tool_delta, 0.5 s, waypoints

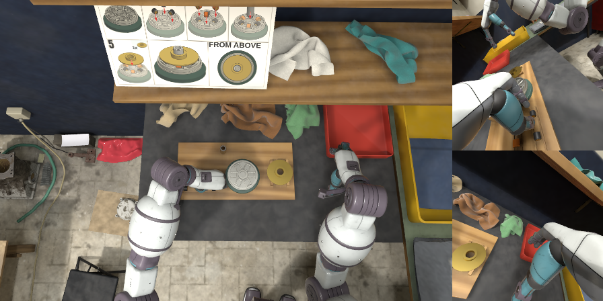R 356 1040 206, 0 100 0, 19 0 98, 119, tips 21 -14 152, 30 130 154, 6 130 155. L -46 1152 170, 0 100 0, -99 0 -14, 12, tips 21 -35 153, 23 -81 154, 9 -54 93. Base. Camera 1209, 0 97 26, 100 0 0

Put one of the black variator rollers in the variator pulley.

R500500500500500500500 L500495503500500514501t500500500i500500500m500500500
